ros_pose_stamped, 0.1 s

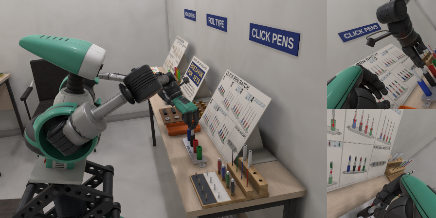R 538 -17 908, 4 -5 -100, 57 -82 6, 0, tips 15 38 125, 24 54 126, 6 51 125, -10 42 60, -21 40 55. L 502 195 939, 44 -52 -74, -56 48 -67, 8, tips 15 -35 125, 21 -58 125, 4 -59 126, -12 -59 122, -28 -61 110. Base. Camera 301 -1034 1446, 11 91 -40, 98 -16 -8
right_pose: {position: {x: 0.5378, y: -0.0173, z: 0.9081}, orientation: {x: 0.953, y: 0.300, z: 0.010, w: 0.029}}
right_gripper: {position: 0.0000}
right_thumb: {thumb_x: 0.0147, thumb_y: 0.0376, thumb_z: 0.1245}
right_index: {index_x: 0.0242, index_y: 0.0542, index_z: 0.1256}
right_middle: {middle_x: 0.0059, middle_y: 0.0509, middle_z: 0.1252}
right_ring: {ring_x: -0.0104, ring_y: 0.0417, ring_z: 0.0599}
right_little: {little_x: -0.0214, little_y: 0.0403, little_z: 0.0546}
left_pose: {position: {x: 0.5025, y: 0.1952, z: 0.9392}, orientation: {x: -0.370, y: 0.855, z: -0.348, w: 0.106}}
left_gripper: {position: 0.0083}
left_thumb: {thumb_x: 0.0154, thumb_y: -0.0352, thumb_z: 0.1246}
left_index: {index_x: 0.0210, index_y: -0.0585, index_z: 0.1253}
left_middle: {middle_x: 0.0041, middle_y: -0.0586, middle_z: 0.1255}
left_ring: {ring_x: -0.0125, ring_y: -0.0591, ring_z: 0.1218}
left_little: {little_x: -0.0276, little_y: -0.0609, little_z: 0.1095}
base: {forward: 0.0000, left: 0.0000, turn_left: 0.000}

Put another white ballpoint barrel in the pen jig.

right_pose: {position: {x: 0.5381, y: -0.0171, z: 0.9076}, orientation: {x: 0.953, y: 0.300, z: 0.010, w: 0.029}}
right_thumb: {thumb_x: 0.0152, thumb_y: 0.0386, thumb_z: 0.1240}
right_index: {index_x: 0.0237, index_y: 0.0522, index_z: 0.1251}
right_middle: {middle_x: 0.0059, middle_y: 0.0498, middle_z: 0.1246}
right_ring: {ring_x: -0.0106, ring_y: 0.0419, ring_z: 0.0597}
right_little: {little_x: -0.0210, little_y: 0.0402, little_z: 0.0545}
left_pose: {position: {x: 0.5026, y: 0.1951, z: 0.9392}, orientation: {x: -0.370, y: 0.855, z: -0.348, w: 0.106}}
left_thumb: {thumb_x: 0.0153, thumb_y: -0.0348, thumb_z: 0.1246}
left_index: {index_x: 0.0210, index_y: -0.0580, index_z: 0.1259}
left_middle: {middle_x: 0.0041, middle_y: -0.0589, middle_z: 0.1255}
left_ring: {ring_x: -0.0125, ring_y: -0.0590, ring_z: 0.1218}
